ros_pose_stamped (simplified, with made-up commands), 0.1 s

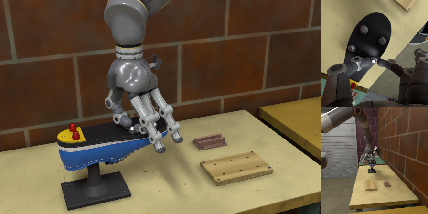R 601 245 178, 0 0 -100, -99 -13 0, 14, tips 0 -20 158, 30 112 167, 0 17 160, -30 114 166. Base. Camera -113 767 626, 70 -59 -41, -65 -76 -1
pose: {position: {x: 0.6008, y: 0.2445, z: 0.1779}, orientation: {x: 0.750, y: -0.661, z: 0.001, w: 0.001}}
gripper: {position: 0.0136}
thumb: {thumb_x: 0.0000, thumb_y: -0.0199, thumb_z: 0.1581}
index: {index_x: 0.0303, index_y: 0.1115, index_z: 0.1670}
middle: {middle_x: 0.0000, middle_y: 0.0170, middle_z: 0.1601}
ring: {ring_x: -0.0303, ring_y: 0.1138, ring_z: 0.1656}
base: {forward: 0.0000, left: 0.0000, turn_left: 0.000}

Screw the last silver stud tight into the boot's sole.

pose: {position: {x: 0.6021, y: 0.2432, z: 0.1785}, orientation: {x: 0.820, y: -0.572, z: 0.001, w: 0.001}}
thumb: {thumb_x: 0.0000, thumb_y: -0.0195, thumb_z: 0.1582}
index: {index_x: 0.0303, index_y: 0.1232, index_z: 0.1579}
middle: {middle_x: 0.0000, middle_y: 0.0170, middle_z: 0.1599}
ring: {ring_x: -0.0303, ring_y: 0.1235, ring_z: 0.1582}
base: {forward: 0.0001, left: 0.0000, turn_left: 0.000}
